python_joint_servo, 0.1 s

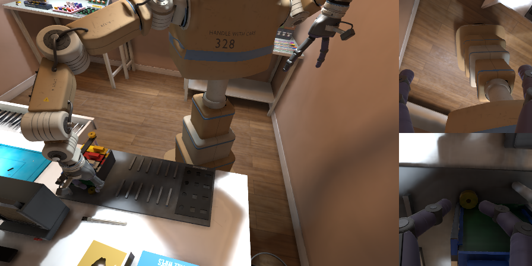R joints 49 71 -78 62 -59 1 -160, 280 -611 48, 0 0 -100, -51 -86 0, 33, tips 0 -25 146, 0 25 147. L joints 143 20 -103 119 -69 45 -77, 281 144 438, 0 0 -100, 0 -100 0, 126, tips 0 75 146, 0 -74 147. Torso joints 570. Base. Camera 682 -431 689, -61 33 -72, 38 92 11
right.servo_j([0.851, 1.238, -1.365, 1.078, -1.033, 0.025, -2.785])
right.gripper.move(0.033)
right.move_thumb(0.000, -0.025, 0.146)
right.move_index(0.000, 0.025, 0.147)
left.servo_j([2.496, 0.344, -1.798, 2.081, -1.197, 0.792, -1.351])
left.gripper.move(0.126)
left.move_thumb(0.000, 0.075, 0.146)
left.move_index(0.000, -0.074, 0.147)
torso.move(0.570)
base.move(0.000, 0.000, 0.000)

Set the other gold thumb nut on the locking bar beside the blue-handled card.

right.servo_j([0.816, 1.211, -1.377, 1.031, -0.983, 0.041, -2.799])
right.move_thumb(0.000, -0.026, 0.146)
